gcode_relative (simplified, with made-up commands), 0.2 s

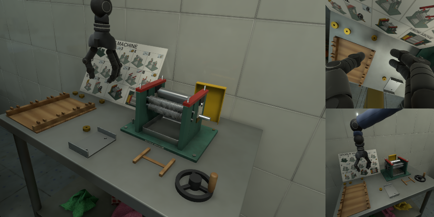R 879 -229 943, 0 2 -100, -19 -98 -1, 65, tips 0 -51 177, 15 36 178, -15 37 178. Camera 60 -482 1193, 91 -1 -42, 3 -100 8

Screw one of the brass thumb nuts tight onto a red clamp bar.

G91 G1 X26.6 Y40.9 Z-24.5 A-0.2 B0.2 C3.5 S43.5
M100 (thumb) 0.0 7.7 0.0
M100 (index) 0.0 -7.1 0.1
M100 (middle) 0.0 -7.0 0.1
